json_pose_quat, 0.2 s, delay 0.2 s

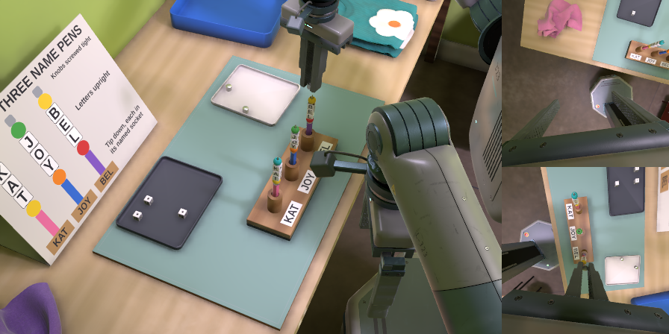R 429 -176 223, 0 -1 -100, 79 -62 1, 13. L 364 300 332, 0 0 -100, 0 -100 0, 128. Base. Camera 513 771 1098, 2 -64 -77, -100 -3 0
{"right": {"position": [0.429, -0.176, 0.223], "rotation": [0.004, 0.899, 0.438, -0.001], "gripper": 0.013}, "left": {"position": [0.364, 0.300, 0.332], "rotation": [0.001, 1.000, 0.000, -0.001], "gripper": 0.128}, "base": [0.000, 0.000, 0.000]}

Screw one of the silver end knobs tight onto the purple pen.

{"right": {"position": [0.427, -0.172, 0.223], "rotation": [0.001, 0.899, 0.437, 0.000], "gripper": 0.010}, "left": {"position": [0.363, 0.299, 0.332]}}
